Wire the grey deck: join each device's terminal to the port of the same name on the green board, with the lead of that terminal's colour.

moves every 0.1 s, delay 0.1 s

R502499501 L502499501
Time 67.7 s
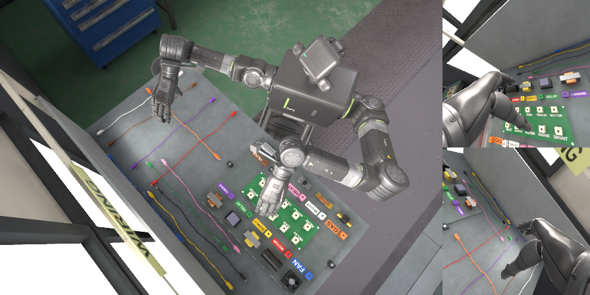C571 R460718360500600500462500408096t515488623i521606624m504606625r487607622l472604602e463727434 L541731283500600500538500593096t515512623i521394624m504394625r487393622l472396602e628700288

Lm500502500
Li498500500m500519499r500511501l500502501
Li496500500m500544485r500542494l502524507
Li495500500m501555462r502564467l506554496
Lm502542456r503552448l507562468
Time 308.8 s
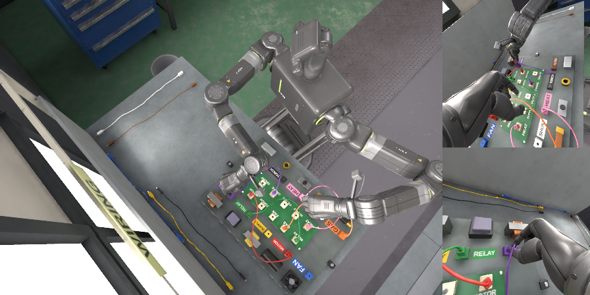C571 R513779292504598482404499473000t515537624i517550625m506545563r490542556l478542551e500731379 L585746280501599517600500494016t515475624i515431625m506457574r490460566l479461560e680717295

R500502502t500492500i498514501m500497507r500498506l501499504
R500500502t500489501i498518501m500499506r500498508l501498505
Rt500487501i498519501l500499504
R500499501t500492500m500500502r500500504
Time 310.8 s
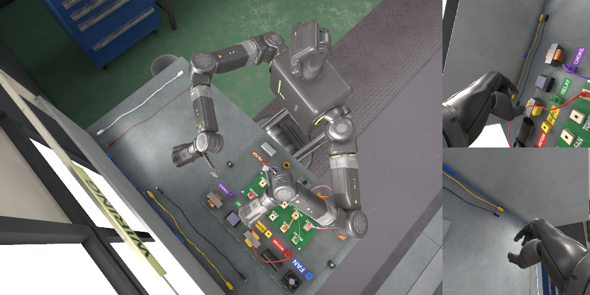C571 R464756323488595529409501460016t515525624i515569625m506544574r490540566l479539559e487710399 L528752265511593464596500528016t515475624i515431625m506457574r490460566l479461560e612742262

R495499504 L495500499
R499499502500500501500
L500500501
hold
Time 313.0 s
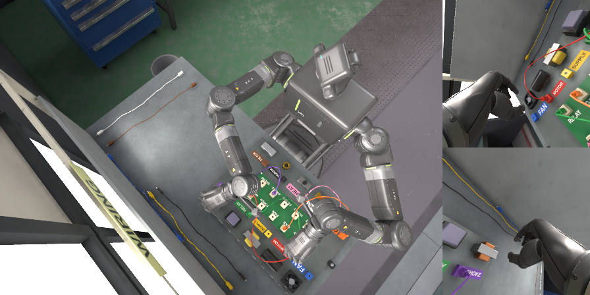C571 R494756283478593529420500440016t515525624i515569625m506544574r490540566l479539559e503710363 L569753236521591463586500550016t515475624i515431625m506457574r490460566l479461560e650742254

hold
hold
hold
hold
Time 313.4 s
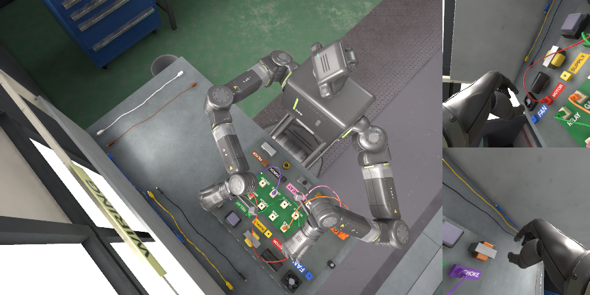C571 R492756284479593529420501440016t515525624i515569625m506544574r490540566l479539559e503710363 L568753237521591463587500550016t515475624i515431625m506457574r490460566l479461560e649742254

hold
R495500503501500501500 L496500500499499499500
R488500504503499502500 L490501496497498498500
R473501506506497505500 L476503489494496496500
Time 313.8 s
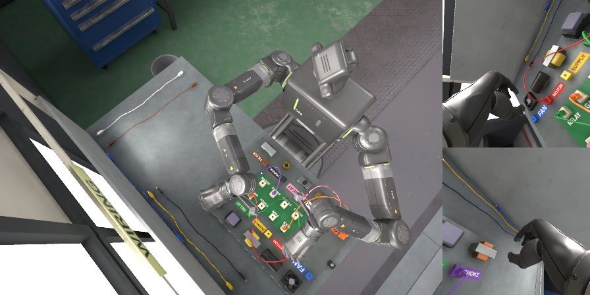C571 R492756284478593530420501440016t515525624i515569625m506544574r490540566l479539559e503710363 L567753237522590463586500551016t515475624i515431625m506457574r490460566l479461560e648742254

R457503509509496508500 L462506483490493494500
R446507511512495510500 L452511479488491492500
R442510512513495511500 L449515477487491491500
R441514513513495512500e500513496 L449519476487491491500
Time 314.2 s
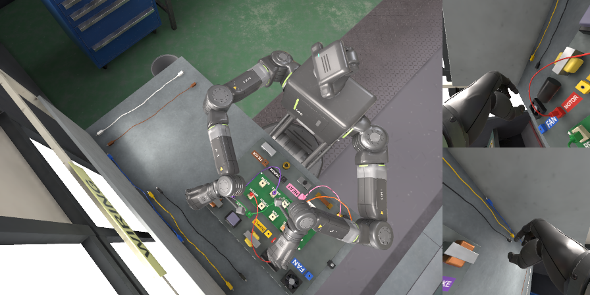C571 R476757287468586540423501436016t515525624i515569625m506544574r490540566l479539559e501712364 L554755230532584456581499558016t515475624i515431625m506457574r490460566l479461560e631742254

R442519513512495512500e500517496 L451522476488491491500
R444525514511494512500e499523495 L453528477489492491500
R448532514509495511500e499530495 L457533479490493491500
R456540514507496509500e501534493 L465541483491495493500
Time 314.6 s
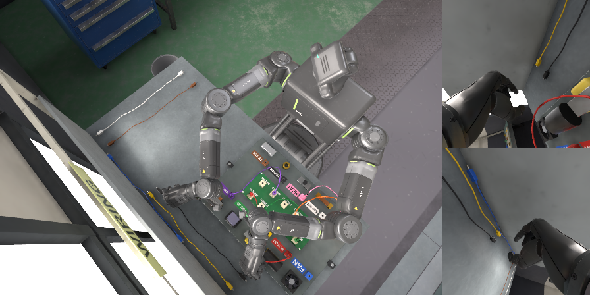C571 R451765292452572551428501431016t515525624i515569625m506544574r490540566l479539559e500717364 L534764220549571449573499568016t515475624i515431625m506457574r490460566l479461560e607742261

R467547511505497507500e505538490 L474547488493496495500
R483544507503498504500 L487544493
R496538504 L497539498
R502524502 L502526500
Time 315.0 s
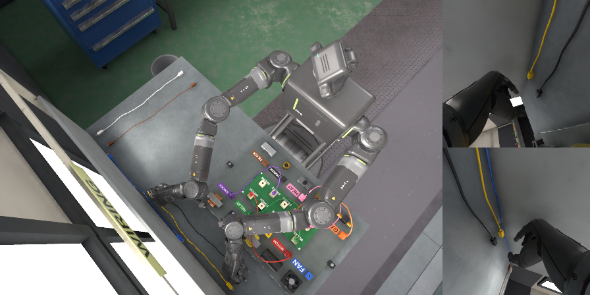C571 R436782297444562555430501428016t515525624i515569625m506544574r490540566l479539559e500728363 L522781214558561446568499573016t515475624i515431625m506457574r490460566l479461560e590747272

R503512502 L503513501
R503505502 L502504502
L502502502500500500500
hold
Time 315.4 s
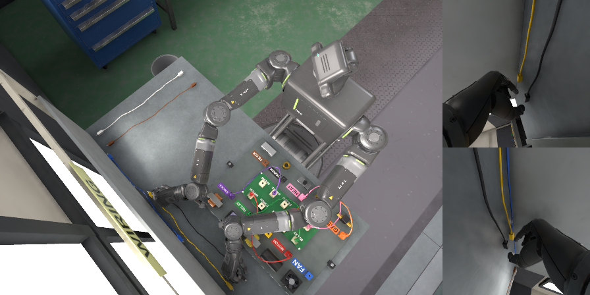C571 R436789297444562555431500428016t515525624i515569625m506544574r490540566l479539559e500733362 L522788214557561446569500573016t515475624i515431625m506457574r490460566l479461560e590750273

L502499501
hold
hold
R502498502 L503499501
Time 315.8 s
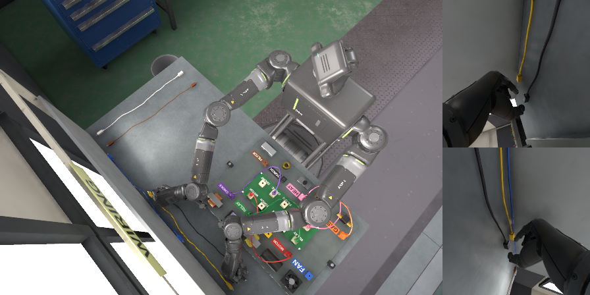C571 R436789297444562555431500428016t515525624i515569625m506544574r490540566l479539559e500733362 L522789214557561446569500573016t515475624i515431625m506457574r490460566l479461560e590750273

L504499501
R502498502
hold
hold
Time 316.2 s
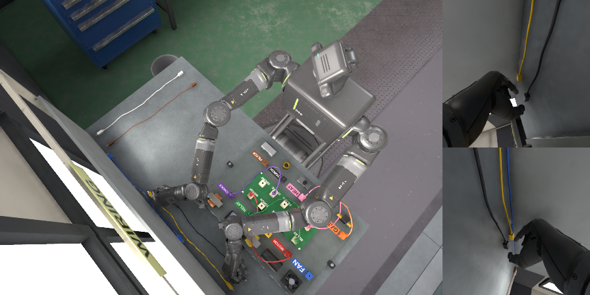C571 R436789296444562555431500428016t515525624i515569625m506544574r490540566l479539559e500733362 L523789213557561446569500573016t515475624i515431625m506457574r490460566l479461560e591750273

R503505502t500504500i500495500 L502505502t500496500i500505500
R504511502500500501500 L502511503
R503513502t500504500i500495500 L502513502t500496500i500505500
R502510503t500504500i500495500 L502509501t500496500i500505500
R502504503t500504500i501495500 L502504501t500496500i500505500
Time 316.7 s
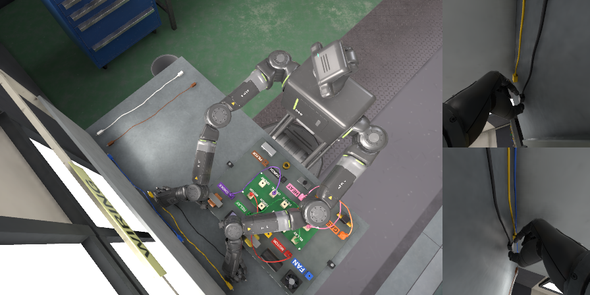C571 R436792296443561555431500428010t515529624i515564626m506544574r490540566l479539559e501735361 L523792214557561446569500573010t515471624i515436626m506457574r490460566l479461560e590752273

Ri501494500 Li501506500
Rt500504500i501494500 Lt500496500i501506500
Rt500504500i500495500 Lt500496500i501506500
Rt500501500i500498499 Lt499500500i500502499
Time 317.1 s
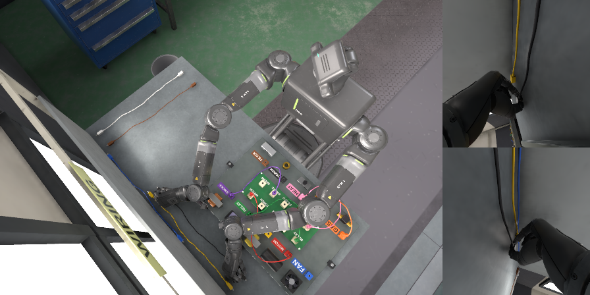C571 R437793296443561555431500428004t515532624i516559626m506544574r490540566l479539559e501736361 L523793214557561446569500573004t515468624i516441626m506457574r490460566l479461560e590753274

Rt500507498i501492497m500500499r500500499l500500499 Lt500494498i501508497m500500499r500500499l500500499
Rt501513495i502486494m500500497r500500497l500500497 L502499502t501488496i502513495m500500497r500500497l501500497
R502498503t502517494i503483493l501500497 L502498502t501490497i501509497
Rm500500497r500500497 Lt501493498i501507498m500500497r500500497
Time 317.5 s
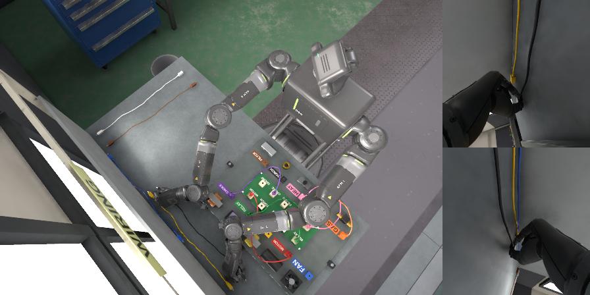C571 R437793296443561555431500428002t515534624i516557625m506544573r490540565l479539558e501736361 L523793214557561446569500573002t515467624i516443625m506456573r490460565l479461559e590753274

Rm500500497r500500497l501501498 Lm500500497r500500497l500500497
Rm500500497l501500498 Lm500500497
Rm500500497r500500497l500500498 Lm500500497r500500497
Rm500500497r500500497l500500498 Lm500500497r500500497l500499498
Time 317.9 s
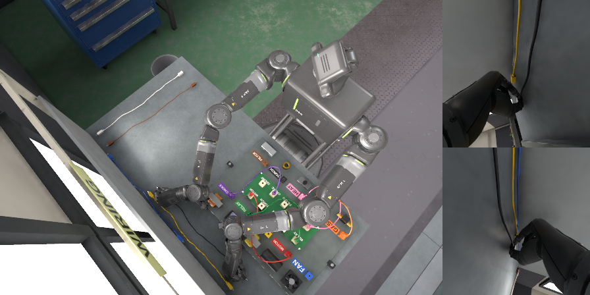C571 R437793296443561555431500428001t515534624i516556625m506544569r490540561l479540555e501736361 L523793214557561446569500573002t515467624i516443626m506456569r491460561l479461555e590752274

R502498502 L502498502
R502494502m500500497r500501497l500501498 L502494502m500500497r499499498l500499498
R502487502 L502487502
R503471501m500500497 L501471502
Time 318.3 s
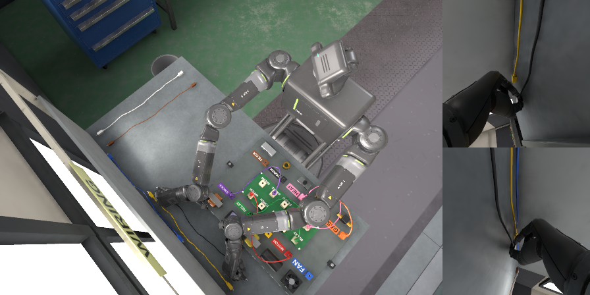C571 R437792296443561555431500428001t515534624i516556625m507544566r490540558l479540553e501735361 L523792214557561446569500573002t515467624i516443626m506456566r490460558l479460553e590752274

R504455500r500501499l500501499e501478498 L499455504m500499498r500498499l500499499e493476499
R508443498499499499500e501471499 L498442506501501501500
R512439498498499497500m500501499r500501499l500501499e502470501 L498439509502502502500
R519438499495499494500e500469506 L500438511505504505500
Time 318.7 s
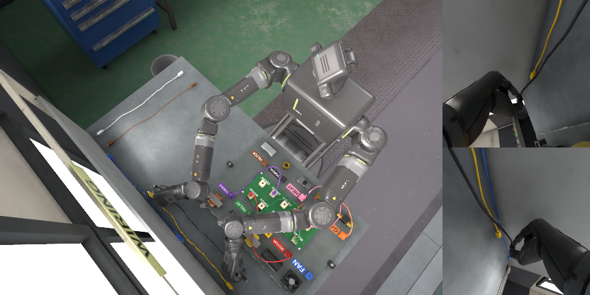C571 R438773295443562554431500427001t515534624i516556625m507544564r490541557l478541551e499725363 L521773215556562446569500572003t515467624i516443626m506455564r490458557l478459552e591744271

R526440501493498492500e498469511 L501440513508506508500
R535447503490497489500r499501499e495472516 L503446515512509511500t501492498i501508497
R542453502487496485500e494477519 L502453518515512513500r500499499
R549463501486496482500e495482517 L501463522518514514500t502490497i502510496
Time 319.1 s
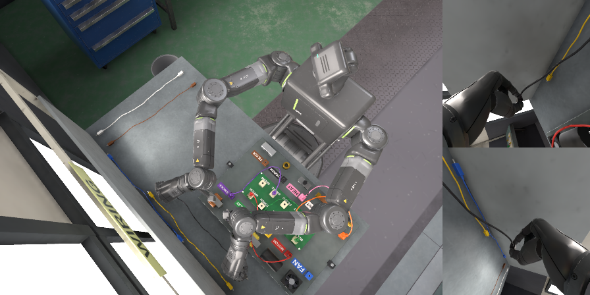C571 R450751294450575544434499425002t515534624i516556625m507545563r490542556l478542551e497710371 L521751220542575450577500564003t515467624i516443625m506455564r490458557l478459552e595733266

R554472499485495481500 L499473526519515514500t502488496i502511496
R557484497485495480500 L498484527521515513500t502487496i502512496m500500499
R556492497485495480500 L497491526521515512500t501485495i502514495
R553498497487496481500 L497496524520514510500t502484495i503516494
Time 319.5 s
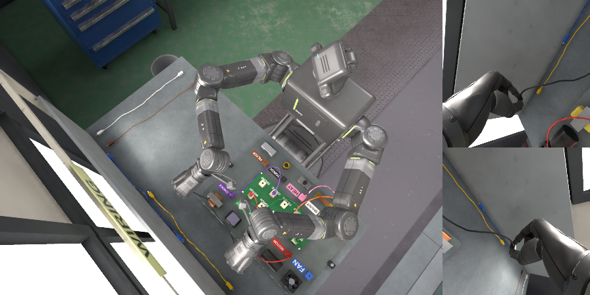C571 R472741292469593522440499420002t515534624i516556625m507545563r489542556l478542551e494703380 L519741231517593467589500546002t515466624i516443625m506455563r490457556l478459551e602732262

R546500498489496483500 L497498522518512508500
R533500498492497487500 L498499516513509505500t502489497i502511496l500499499
R518501500496499492500 L499500509508505503500t501494498i500507497
R508501500
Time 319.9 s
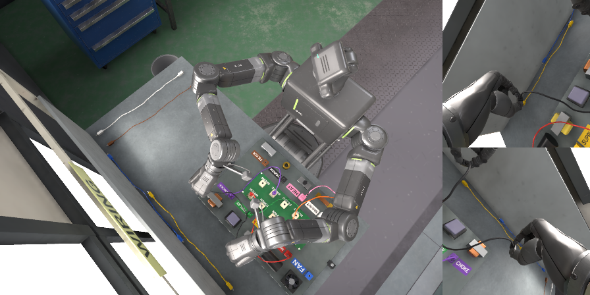C571 R489740290488599507443499418002t515534624i516556625m507545563r489542556l478542551e491706384 L517741239505599487595500532002t515466624i517443626m506455563r490457556l478458551e604735261

Li500507498l501500501
Lm500500501
hold
hold
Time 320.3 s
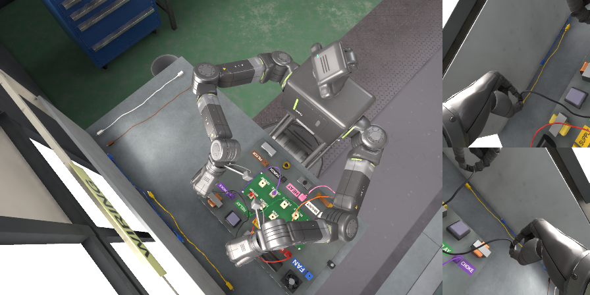C571 R490741290490599507443500418002t515534624i516556625m507545563r489542556l478542551e491707384 L517741240504599489595500531003t515467624i516443626m506455563r490457556l479458551e604735261

hold
R501501501 L501500502
L501501502
hold
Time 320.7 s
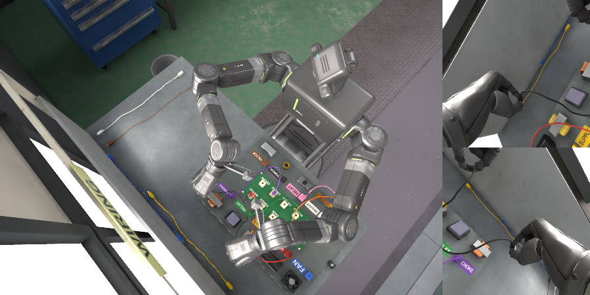C571 R490741290490599507443500418002t515534624i516556625m507545563r489542556l478542551e491707384 L517741240504599489595500531003t515467624i516443626m506455564r490457556l479458551e604735261

hold
hold
hold
hold
B499497504
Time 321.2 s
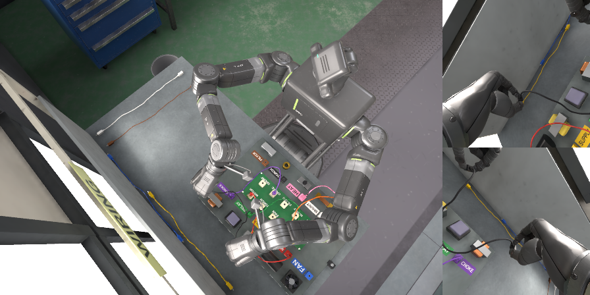C571 R490741290490599507443500418002t515534624i516556625m507545563r489542556l478542551e491707384 L517741240504599489595500531003t515467624i516443626m506455564r490457556l479458551e604735261

B494489515
B488477532
R500499504499500500500 B483464548
R500498506 B480455560
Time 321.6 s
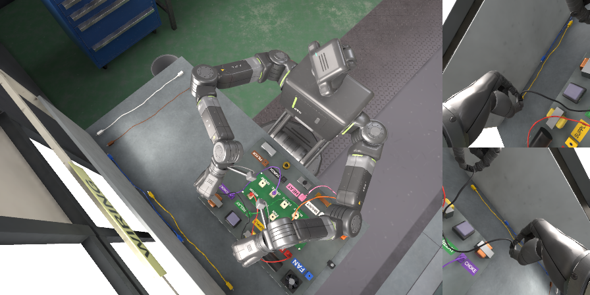C571 R494741288489599507448500414002t515534624i516556625m507545563r489542556l478542551e489707384 L524742240505599489593500537003t515467624i516443626m506455564r490457556l479458551e608735265

B477449568
B476446573
B476446572
B478450567
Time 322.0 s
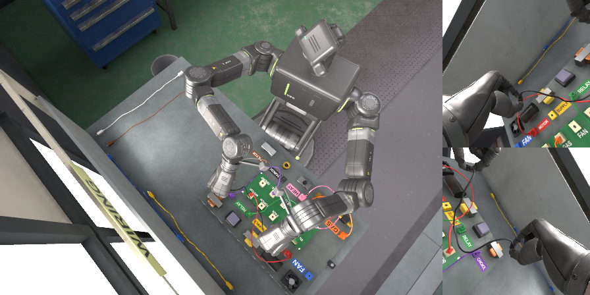C571 R506741290488599504466499406002t515534624i516556625m507545563r489542556l478542551e483707382 L545741248507599490584500554003t515467624i516443626m506455564r490457556l479458551e622735287

B481457558
Rt503517494i503484494r500501500 B485468544
B490480529
hold
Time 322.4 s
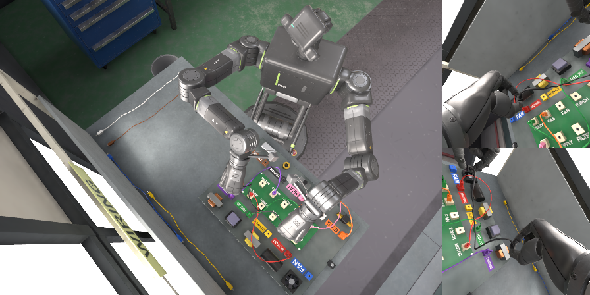C571 R515741292488599502481500402002t515534624i517557625m507545563r490543556l478542551e478707378 L560741257508599491575500567003t515467624i516443626m506455564r490457556l479458551e631735309

hold
hold
hold
R500498503
